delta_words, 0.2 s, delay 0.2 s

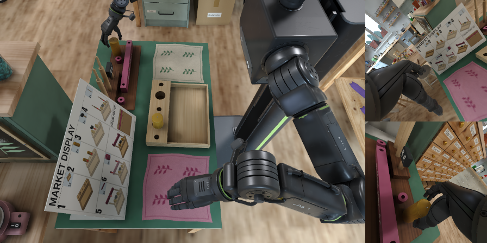R -301 792 855, 0 100 0, -76 1 -65, 57, tips 13 3 105, 20 73 105, 5 72 105, -8 34 55, -18 33 50. L 46 559 109, 0 100 0, 100 0 6, 81, tips 13 10 103, 18 -89 104, 3 -90 105, -11 -90 102, -24 -88 86. Base. Camera 1644, 4 88 47, 100 -4 0

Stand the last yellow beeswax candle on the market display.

R right 1 down 10 away 1 tipaway 0 close 11t500504500i500493500m500492500r500500499l500500499 L right 0 tipaway 0 B500500500
